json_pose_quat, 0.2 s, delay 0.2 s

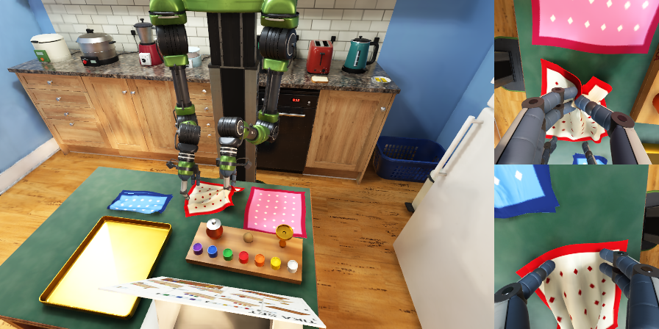R 484 -74 833, -2 0 -100, -100 7 2, 65, tips 0 -41 145, 12 42 147, -12 41 146. L 489 88 877, 0 0 -100, 100 -2 0, 0, tips 0 5 142, 12 -7 145, -12 -6 145. Base. Camera 1143 258 1534, -77 -12 -63, -15 99 0
{"right": {"position": [0.484, -0.074, 0.833], "rotation": [0.007, 0.681, -0.732, -0.007], "gripper": 0.065, "thumb": [0.000, -0.041, 0.145], "index": [0.012, 0.042, 0.147], "middle": [-0.012, 0.041, 0.146]}, "left": {"position": [0.489, 0.088, 0.877], "rotation": [0.001, 0.713, 0.701, 0.000], "gripper": 0.000, "thumb": [0.000, 0.005, 0.142], "index": [0.012, -0.007, 0.145], "middle": [-0.012, -0.006, 0.145]}, "base": [0.000, 0.000, 0.000]}

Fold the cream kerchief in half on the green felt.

{"right": {"position": [0.490, -0.072, 0.832], "rotation": [0.008, 0.689, -0.725, -0.007], "gripper": 0.057, "thumb": [0.000, -0.036, 0.146], "index": [0.012, 0.037, 0.147], "middle": [-0.012, 0.037, 0.146]}, "left": {"position": [0.489, 0.088, 0.876], "thumb": [0.000, -0.013, 0.131], "index": [0.012, 0.009, 0.137], "middle": [-0.012, 0.009, 0.137]}}
